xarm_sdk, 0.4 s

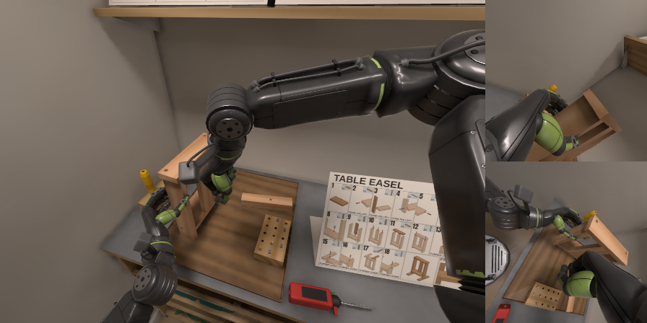R 404 -61 298, -14 -40 -90, 65 65 -39, 0, tips 35 65 102, 20 42 63, 5 40 64, -10 38 59, -22 37 54. L 516 82 226, 80 -59 1, -59 -80 -1, 53, tips 15 -12 124, 21 -80 125, 4 -81 125, -13 -81 122, -27 -76 109. Base. Head -13 38. Camera 106 -19 637, 77 -17 -61, -22 -98 0
right.set_servo_cartesian([404.4, -61.0, 297.8, -156.6, 10.0, 139.0])
right.set_gripper_position(0)
right.move_thumb(34.9, 65.2, 102.0)
right.move_index(20.4, 41.5, 63.3)
right.move_middle(5.3, 40.1, 63.8)
right.move_ring(-10.2, 37.6, 58.7)
right.move_little(-22.0, 37.4, 54.5)
left.set_servo_cartesian([516.1, 82.4, 225.7, -56.4, -89.0, -160.0])
left.set_gripper_position(472)
left.move_thumb(15.0, -12.2, 124.3)
left.move_index(21.2, -80.2, 125.5)
left.move_middle(4.2, -80.8, 125.3)
left.move_ring(-12.6, -80.9, 121.9)
left.move_little(-27.3, -75.6, 109.1)
base.move(0.0, 0.0, 0.0)
head.move(-12.7, 37.7)

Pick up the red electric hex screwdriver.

right.set_servo_cartesian([381.2, -89.7, 270.9, -147.5, 6.2, 154.8])
right.move_thumb(35.2, 65.8, 102.5)
right.move_index(20.5, 41.5, 63.2)
right.move_middle(5.3, 40.0, 63.7)
right.move_ring(-9.8, 37.8, 58.9)
right.move_little(-21.3, 36.8, 55.1)
left.set_servo_cartesian([516.8, 82.2, 224.5, -55.5, -89.2, -161.0])
left.set_gripper_position(342)
left.move_thumb(18.9, -65.2, 104.3)
left.move_index(20.3, -50.2, 117.7)
left.move_middle(4.4, -63.4, 121.2)
left.move_ring(-11.9, -73.1, 121.0)
left.move_little(-27.3, -75.9, 109.1)
base.move(-0.2, 0.0, 0.0)
